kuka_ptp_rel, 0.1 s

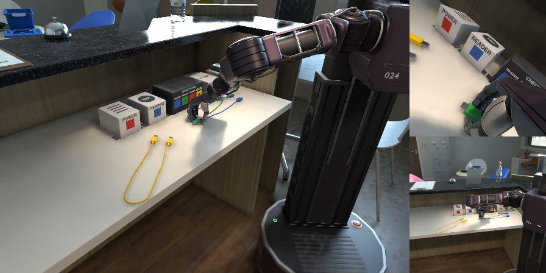R joints 78 58 134 116 -24 -60 -85, -38 -558 763, 9 -6 -99, -44 -90 1, 26, tips 12 20 104, 17 59 106, 3 59 105, -10 60 102, -23 61 92. Torso joints 602. Base. Camera 913 -531 1257, -86 0 -51, -2 100 4

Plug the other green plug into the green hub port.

PTP_REL {A1 -0.24, A2 0.29, A3 0.18, A4 0.21, A5 0.02, A6 -0.45, A7 -0.28}
GRIP(26.7)
